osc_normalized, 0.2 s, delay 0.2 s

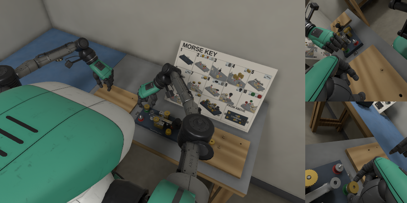R 520 85 53, 0 0 -100, -52 85 0, 15, tips 14 26 124, 15 68 125, 7 45 69, -10 42 61, -22 41 56. L 502 301 93, 0 0 -100, 6 100 0, 15, tips 15 -25 124, 15 -68 126, 6 -43 74, -10 -40 66, -21 -39 59. Base. Camera -45 -220 849, 58 28 -77, 44 -90 1

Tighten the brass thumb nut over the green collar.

[0.000, 0.000, 0.000, 0.000, 0.000, 0.000, 0.87, -0.047, 0.034, 0.001, 0.036, -0.035, 0.001, 0.000, 0.000, 0.000, 0.000, 0.000, 0.000, 0.000, 0.000, 0.000, 0.000, 0.000, 0.000, 0.000, 0.000, 0.000, 0.68, 0.000, 0.000, 0.000, 0.000, 0.000, 0.000, 0.000, 0.000, 0.000, 0.000, 0.000, 0.000, 0.000, 0.000, 0.000, 0.000, 0.000, 0.000]
